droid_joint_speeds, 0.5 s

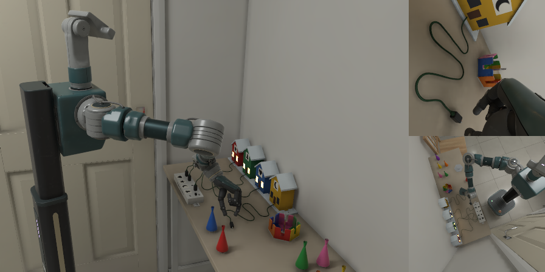R joints 89 51 -128 107 -137 92 -86, 459 -348 53, -33 -47 -82, 82 -57 -1, 12, tips 15 28 124, 15 66 125, 7 44 71, -10 40 63, -21 39 57. Torso joints 709. Base. Camera -304 -1276 829, 53 77 -37, 83 -56 3

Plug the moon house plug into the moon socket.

[-0.05, -0.01, -0.03, -0.03, -0.08, -0.08, -0.02, 0.87, 0.000, 0.000, 0.000, 0.000, 0.000, 0.000, -0.001, -0.001, 0.007, 0.000, 0.001, 0.004, -0.001, 0.000, 0.004, 0.000, 0.000, 0.000, 0.000]
